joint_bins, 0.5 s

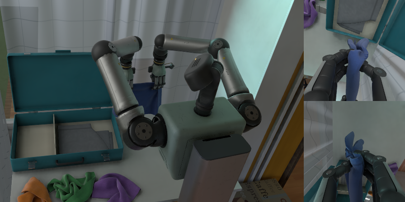R joints 121 5 -122 72 -73 38 -35, 614 -58 328, 0 -1 -100, -99 -14 1, 4, tips 0 -7 142, 23 8 145, 0 14 146, -23 10 145. L joints 128 16 -128 86 -66 38 -19, 593 132 334, 0 -1 -100, 100 10 -1, 5, tips 0 8 142, 23 -8 145, 0 -14 147, -23 -9 145. Torso joints 775. Base. Camera -734 599 1320, 73 -35 -59, -34 -93 13

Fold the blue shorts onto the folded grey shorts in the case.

129 121 132 130 131 128 181 0 128 128 128 128 128 128 128 128 128 128 127 128 120 124 120 96 122 135 59 0 128 128 128 128 128 128 128 128 128 128 128 128 128 128 128 128
